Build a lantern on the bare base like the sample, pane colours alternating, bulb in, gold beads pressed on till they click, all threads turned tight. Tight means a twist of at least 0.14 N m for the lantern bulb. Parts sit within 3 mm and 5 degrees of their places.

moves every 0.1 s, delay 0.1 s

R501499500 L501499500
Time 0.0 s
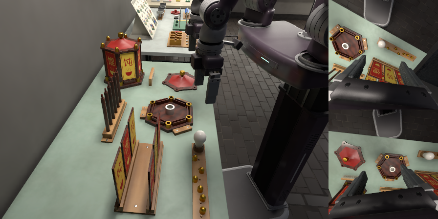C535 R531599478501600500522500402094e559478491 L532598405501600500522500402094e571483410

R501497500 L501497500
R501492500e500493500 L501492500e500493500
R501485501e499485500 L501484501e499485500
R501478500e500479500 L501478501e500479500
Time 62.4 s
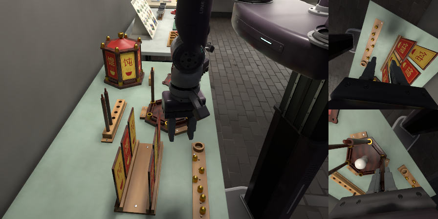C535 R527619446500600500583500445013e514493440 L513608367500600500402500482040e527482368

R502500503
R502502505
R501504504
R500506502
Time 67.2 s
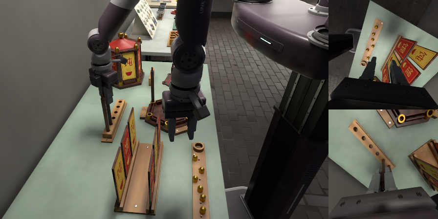C535 R448628435500600500583500444013e496521446 L514608367500600500402500482040e527482368

R501495500
R501486500
R504475500
R507466500
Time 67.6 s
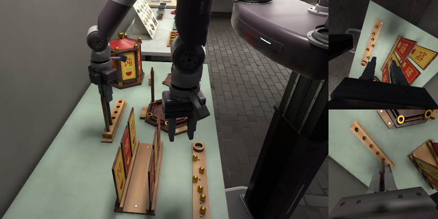C535 R448625435500600500583500444013e496519446 L514608367500600500402500482040e527482368

R519470500
R535482501
R546492501
R551497501
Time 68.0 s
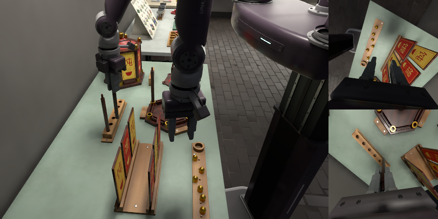C535 R458615436499600500583501444013e499503446 L514608367500600500402500482040e527482368

R554499501
R555499501
R555499501
R554500501
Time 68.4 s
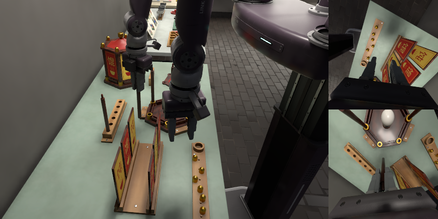C535 R481614437499600500583501444013e505492444 L514608367500600500402500482040e527482368

R552502500
R549504500
R538508501
R521513501
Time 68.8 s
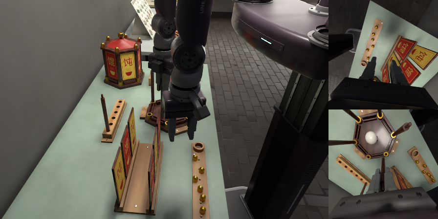C535 R502615437500600500583500444013e511488441 L514608367500600500402500482040e527482368

R509512501500500500500
R502506500
hold
R501499500
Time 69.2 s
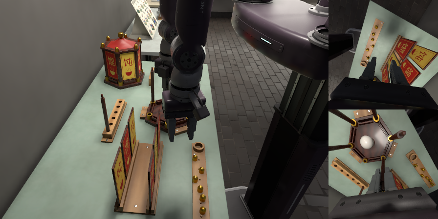C535 R505619437500600500583500444013e511492440 L513608367500600500402500482040e527482368

hold
R502499501
R502501502
R502503502
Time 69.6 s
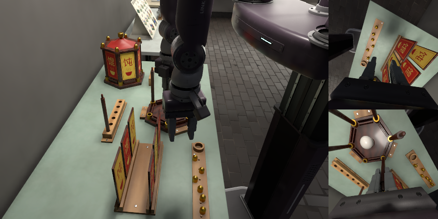C535 R505619438500600500583500444013e512492440 L514608367500600500402500482040e527482368

R501504502e494505499 Le501500500
R501506501e493507499
R501509500e495510498
R502510500
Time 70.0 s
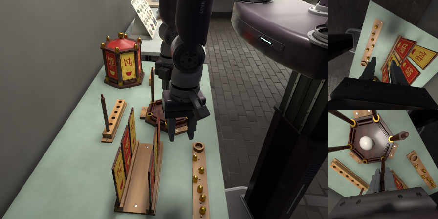C535 R505622438500600500583500444013e510494439 L514608367500600500402500482040e528482368

R502510500
R501507500
hold
hold
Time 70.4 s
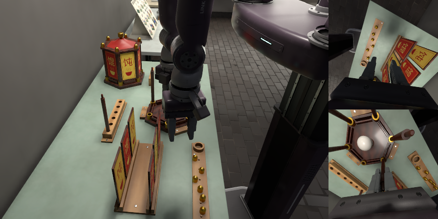C535 R505626438500600500583500444013e509498439 L514608367500600500402500482040e528482368

hold
R501500501500500500513
hold
R501499500
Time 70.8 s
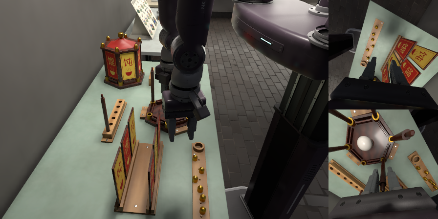C535 R506626438500600500583500444026e508498439 L514608367500600500402500482040e528482368

hold
R501494500500500500504
R501486500
R500473500500500500509
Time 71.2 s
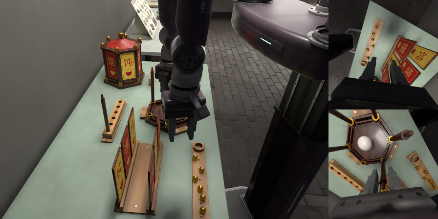C535 R505624438500600500583500444030e509498439 L514608367500600500402500482040e528482368

R499460500
R491459499500500500503
R478470496
R465483493
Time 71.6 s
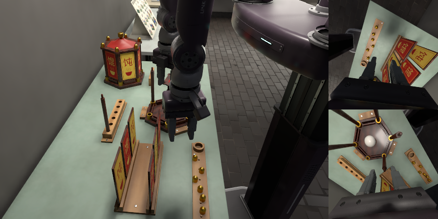C535 R502609437500600500583500444042e513484441 L514608367500600500402500482040e528482368

R454492491
R449497490
R449499490
R449499490
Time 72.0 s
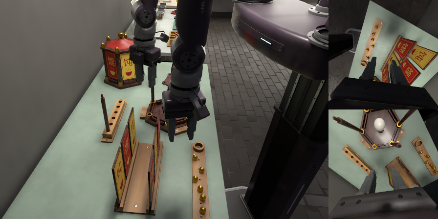C535 R482606433501600500583499444042e509484442 L513608367500600500402500482040e528482368

R449498490
R449499489
R450500489
R456507491
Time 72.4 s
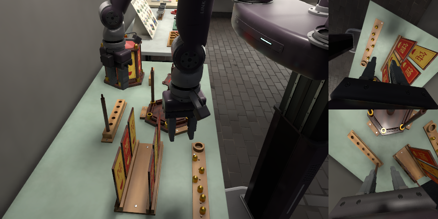C535 R460606428501600500583499444042e503493441 L514608367500600500402500482040e528482368

R469519494
R483531497
R493539499e491538497
R499539500e493534498 Le498501500
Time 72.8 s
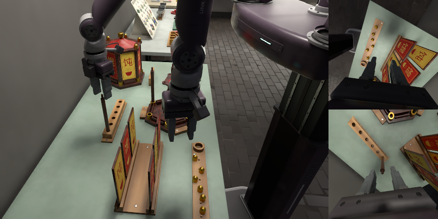C535 R447616425501600500583499444042e498510441 L514608367500600500402500482040e528482368

R502532500
R502520500
R502508500
hold
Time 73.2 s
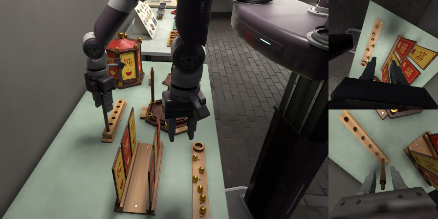C535 R447628425501600500583499444042e496522440 L514608367500600500402500482040e528482368

hold
R501499500
hold
R500500500
R500500500500500500490
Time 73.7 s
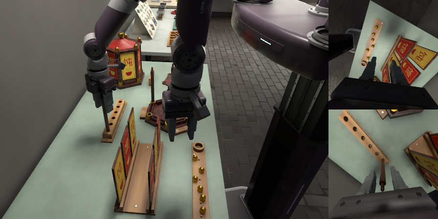C535 R447628425500600500583500444042e496523440 L514608367500600500402500482040e528482368

hold
R501499500
hold
hold
R501499500500500501468
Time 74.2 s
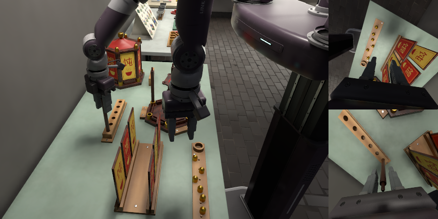C535 R447629425500600500583500444032e496524440 L514608367500600500402500482040e528482368

hold
hold
hold
R501498501
R501491501
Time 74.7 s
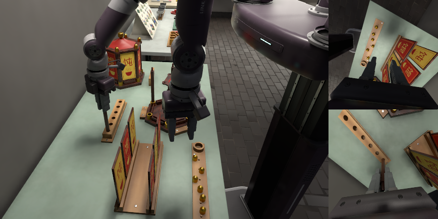C535 R447629425500600500583500444013e496524440 L514608367500600500402500482040e528482368

R502481500
R505471502
R509465505
R521474513
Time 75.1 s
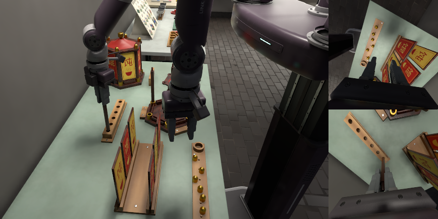C535 R448620426499600500583501444013e496515440 L514608367500600500402500482040e528482368

R534487521
R542495526
R545498529
R546499530
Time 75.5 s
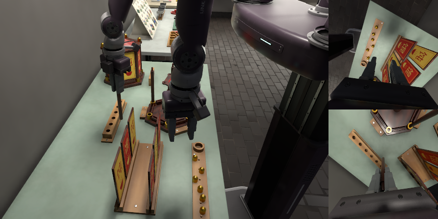C535 R462615435499600499583501444013e498498444 L514608367500600500402500482040e528482368

R545500529
R543502527
R539505525
R527510517
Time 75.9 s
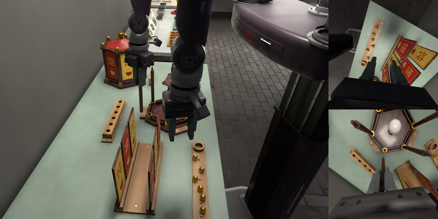C535 R480615448499600499583501444013e500491450 L514608367500600500402500482040e528482368

R513514508
R505510502
hold
hold
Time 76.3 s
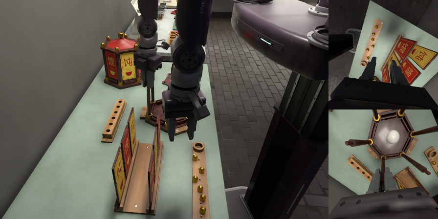C535 R485620451500600500583500444013e499493453 L513608367500600500402500482040e528482368

hold
R502500501
R503502501
R502504500
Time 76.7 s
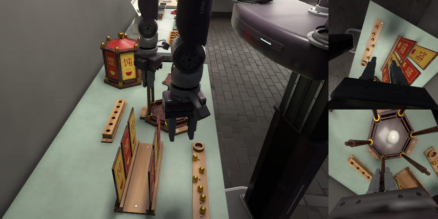C535 R486620451499600500583500444013e499493453 L514608367500600500402500482040e528482368

R501505500
R501507500
R501510500
R501510500
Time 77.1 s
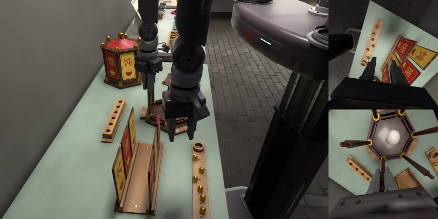C535 R486623451500600500583500444013e499496453 L514608367500600500402500482040e528482368

R501508500
R501504500
hold
hold
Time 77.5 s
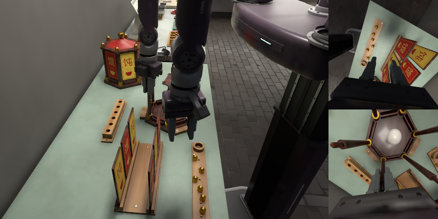C535 R486626451499600500583500444013e498500453 L514608367500600500402500482040e528482368

R502499500500500500513
hold
hold
hold
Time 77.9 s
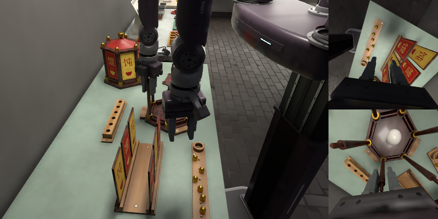C535 R486626451500600500583500444026e498500453 L514608367500600500402500482040e528482368

R501498500
R501491500
R501482500500500500507
R501468500
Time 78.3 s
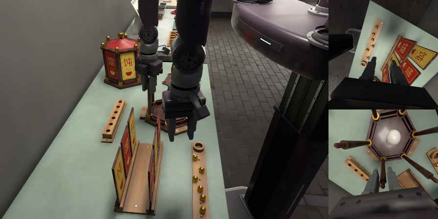C535 R486624451500600500583500444027e498498453 L514608367500600500402500482040e528482368

R501458501500500500505
R496457508500503500500
R490463518500508499503
R484472529500512499500
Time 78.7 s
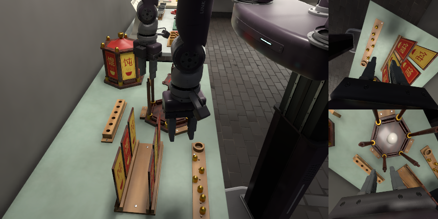C535 R484607453499600500581501441041e503484455 L514608367500600500402500482040e528482368

R478479537500516500504
R475483541500518500500
R475483542501518500503
R477484541501518500500
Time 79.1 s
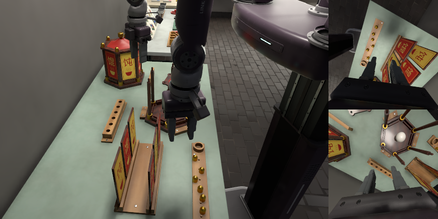C535 R474599469500600499565500424048e505478466 L513608367500600500402500482040e528482368

R476484541501519500504
R476484541500518500500
R476484541500518500503
R477484540501518500500
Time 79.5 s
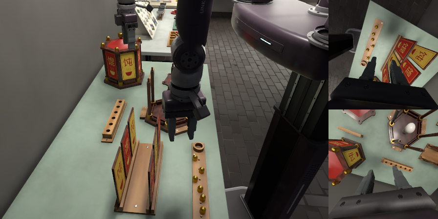C535 R463592487500600499541499409055e504478477 L514608367500600500402500482040e528482368

R478485537501517500500
R483489528501513500500
R490492518501508501500
R496495509500504501500
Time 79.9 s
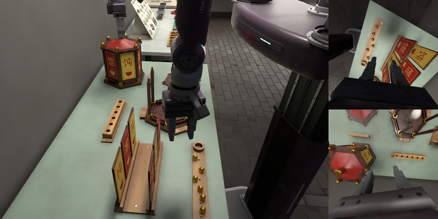C535 R454587501501600500520500402055e503482485 L513608367500600500402500482040e528482368

hold
hold
hold
hold
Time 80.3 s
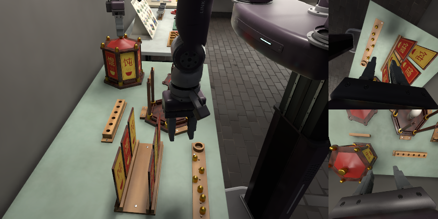C535 R453586503500600499518499402055e503483486 L514608367500600500402500482040e528482368

hold
R501499498
hold
hold
R502499499
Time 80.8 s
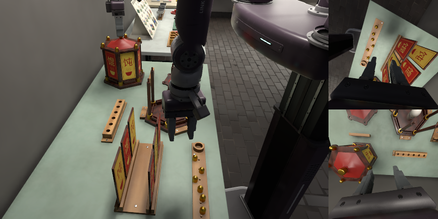C535 R453586502500600500518500402055e503483486 L514608367500600500402500482040e528482368

hold
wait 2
B501498495
B503494482
B505488464
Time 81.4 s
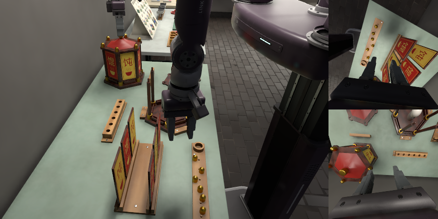C535 R454586504500600500517500401055e503483487 L513608368500600500401500484040e527482369

R500500502500500500500 B506483450
R500501504 B507480442
B508480443
B507483451
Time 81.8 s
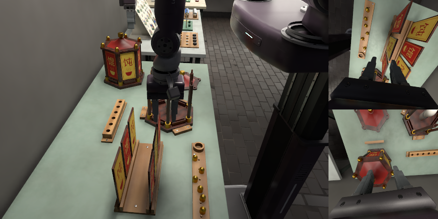C535 R463586532500600500502500400055e509483505 L501608389500600500400500499040e517482385

B504488466
B502495484
hold
hold
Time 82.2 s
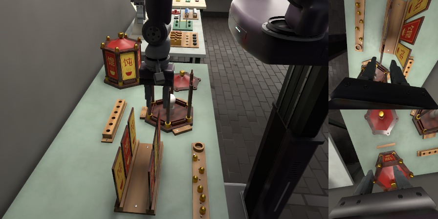C535 R471587548500600499493499400055e516482518 L496608402500600500400500507040e510482398

hold
hold
hold
hold
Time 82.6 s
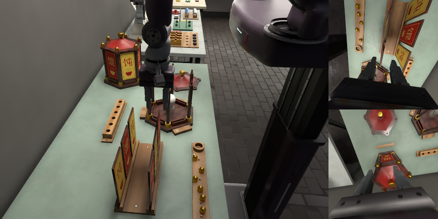C535 R471586546500600500493500400055e516483518 L496608400500600500400500507040e510482398

hold
hold
hold
L502505499500500500497
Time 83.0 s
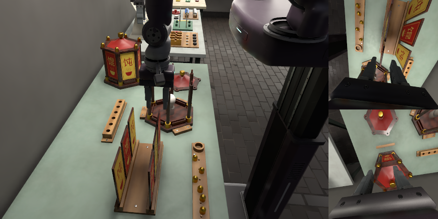C535 R471586546500600500493500400055e516483518 L496608401500600500400500507040e510482398

L504513500500499500496
L504523500e488522502
Re499501500 L503530499e482528504
L501533499
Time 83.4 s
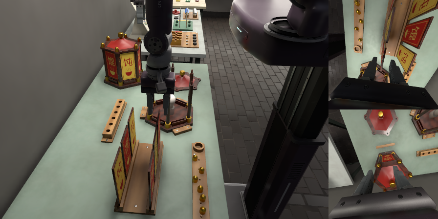C535 R471586547500600500493500400055e516483518 L497615401500600500400500506036e508487399

L501533498
L502525498
L502516499
L501507500
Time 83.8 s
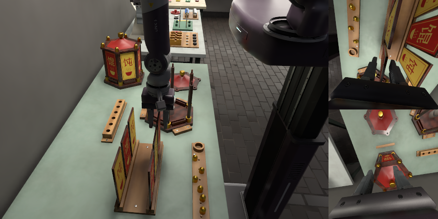C535 R471586546500600500493500400055e516483518 L497628401500600500400500506036e502500400

hold
hold
hold
L501500498500500500472
hold
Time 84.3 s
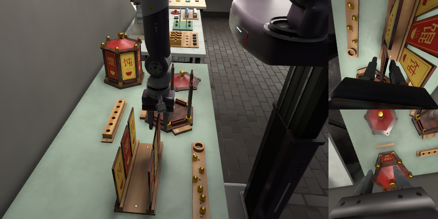C535 R471586547500600500493500400055e516483518 L497629401500600500400500506036e502502400

L501499499
L501499499500500500497
L501495499
L501488499
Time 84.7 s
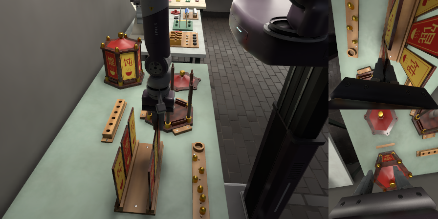C535 R471586546500600500493500400055e516483518 L497629401500600500400500506008e502502400

L501482499
L501478499
L504478502
L510483507
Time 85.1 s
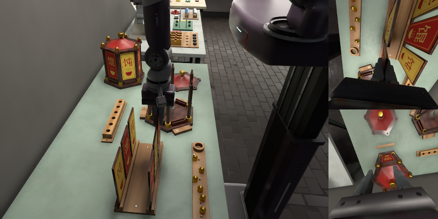C535 R471586546500600500493500400055e516483518 L497623401500600500400500506008e504495400

L519490515
L529496524
L536500531
L540501534501501500500
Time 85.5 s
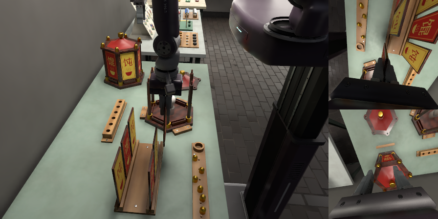C535 R471586546500600500493500400055e516483518 L505618407500600500400500506008e508490407

L541501534
L541502534
L541502535
L540502536501501499500
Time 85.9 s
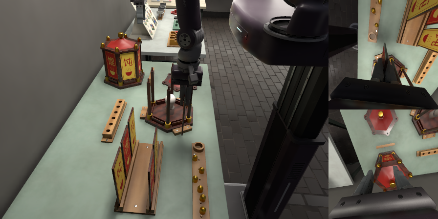C535 R471586547500600500493500400055e516483518 L521618423499600500400499507008e518491426

L537501538
L532501541
L520502544
L503503546
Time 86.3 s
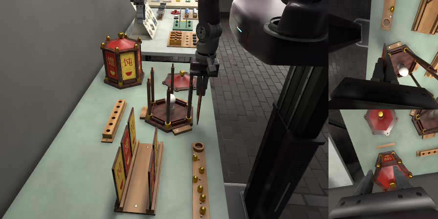C535 R471586547500600500493500400055e516483518 L536619440499600500400499508008e535492443

L491503539
L486503526
L489502514
L496501505
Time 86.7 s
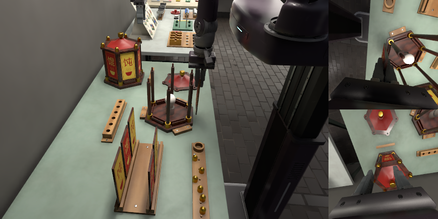C535 R471586547500600500493500400055e515483518 L533621456500600500400500508008e539494448

hold
hold
L501499499
hold
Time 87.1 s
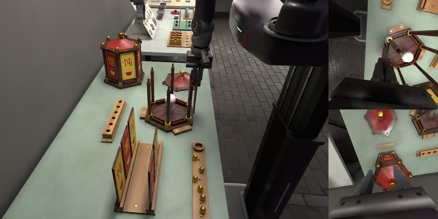C535 R471586546500600500493500400055e516482518 L532621458500600500400500508008e538495448

hold
L496500498500501500500
L492500497499502500500
L489500498
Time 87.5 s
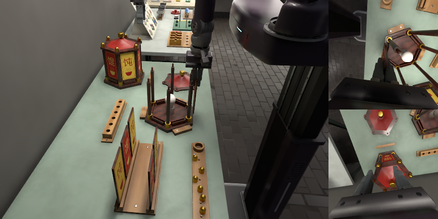C535 R471586547500600500493500400055e516483518 L531621458500600500400500509008e538495448

L489500499
L493503499
L498506500
L500509500
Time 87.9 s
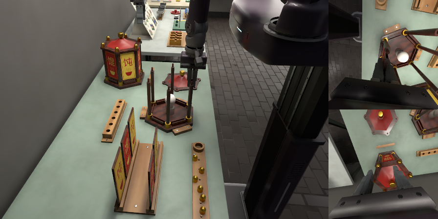C535 R471586546500600500493500400055e516483518 L527622457500600499400500510008e535496447

L501512499
L501510499500498500500
L501507499500497500500
hold
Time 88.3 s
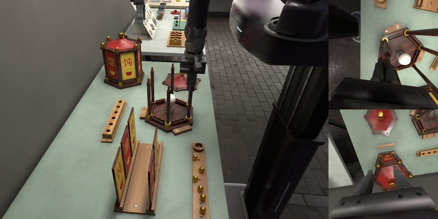C535 R471586547500600500493500400055e516483518 L527627457501600499400501509008e534501448

hold
hold
L501501499500499500523
hold
